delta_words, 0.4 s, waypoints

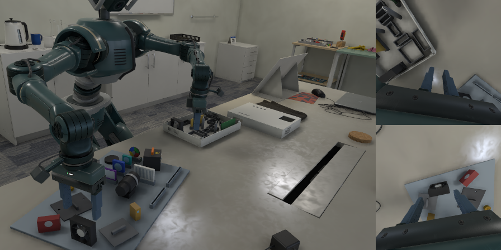R -210 472 569, 1 100 0, -92 1 39, 74. L 67 468 1090, 0 100 0, 6 0 -100, 22. Base. Camera 578, 3 40 92, 100 -7 0

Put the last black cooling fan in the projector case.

R left 1 down 46 away 1 tipnear 1 tipleft 1 L right 0
